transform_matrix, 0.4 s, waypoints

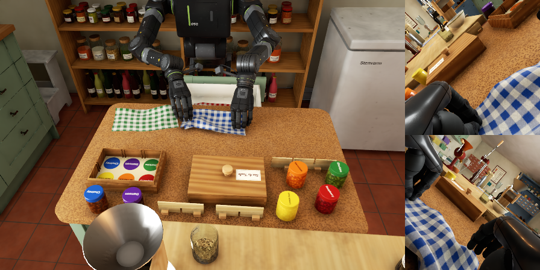R 765 12 887, 44 16 -88, 83 31 47, 35, tips 15 22 124, 21 72 125, 4 72 125, -13 73 122, -28 76 109. L 789 192 875, 17 -2 -99, -98 14 -17, 0, tips 14 -47 123, 21 -52 126, 5 -50 125, -13 -47 122, -27 -49 109. Base. Camera 1664 187 1590, -75 -10 -66, -11 99 -3
right matrix: -0.348 0.827 0.441 0.765 0.938 0.308 0.162 0.012 -0.002 0.470 -0.883 0.887; gripper: 0.035; thumb: 0.015 0.022 0.124; index: 0.021 0.072 0.125; middle: 0.004 0.072 0.125; ring: -0.013 0.073 0.122; little: -0.028 0.076 0.109
left matrix: -0.140 -0.975 0.171 0.789 -0.990 0.139 -0.019 0.192 -0.006 -0.172 -0.985 0.875; gripper: 0.000; thumb: 0.014 -0.047 0.123; index: 0.021 -0.052 0.126; middle: 0.005 -0.050 0.125; ring: -0.013 -0.047 0.122; little: -0.027 -0.049 0.109
base: 0.000 0.000 0.000

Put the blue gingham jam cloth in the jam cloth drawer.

right matrix: -0.347 0.828 0.440 0.770 0.938 0.308 0.161 0.012 -0.002 0.469 -0.883 0.886; gripper: 0.036; thumb: 0.015 0.021 0.124; ring: -0.013 0.074 0.122; little: -0.028 0.075 0.109
left matrix: -0.140 -0.975 0.170 0.793 -0.990 0.139 -0.019 0.192 -0.005 -0.171 -0.985 0.874; thumb: 0.019 -0.073 0.109; index: 0.019 -0.033 0.117; middle: 0.005 -0.043 0.121; little: -0.028 -0.049 0.109
